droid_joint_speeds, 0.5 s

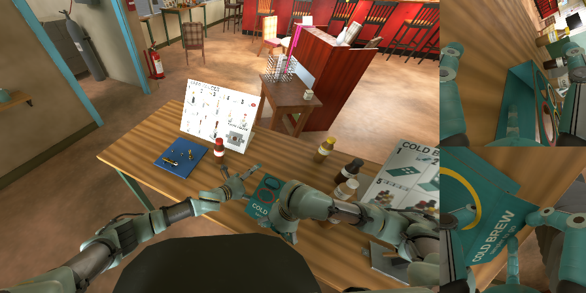R joints 31 49 -63 138 92 -127 -25, 292 -219 907, 5 -2 -100, -82 57 -5, 45, tips 0 -35 134, 24 15 132, -25 14 133. L joints 33 13 -74 88 5 -26 -135, 489 -166 903, 53 -77 -35, 19 -30 94, 142, tips 0 82 147, 71 -41 147, -73 -42 146. Torso joints 501. Base. Camera 103 -5 1536, 68 -4 -73, -6 -100 0

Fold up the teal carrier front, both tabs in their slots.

[-0.19, -0.18, -0.36, 0.04, -0.69, -0.64, 0.48, 0.83, 0.000, 0.016, -0.006, -0.008, -0.005, -0.010, 0.011, -0.006, -0.011, 0.00, 0.00, 0.00, 0.00, 0.00, 0.00, 0.00, 0.00, 0.000, 0.000, 0.000, 0.000, 0.000, 0.000, 0.003, 0.000, 0.000, 0.000, 0.000, 0.000, 0.000]
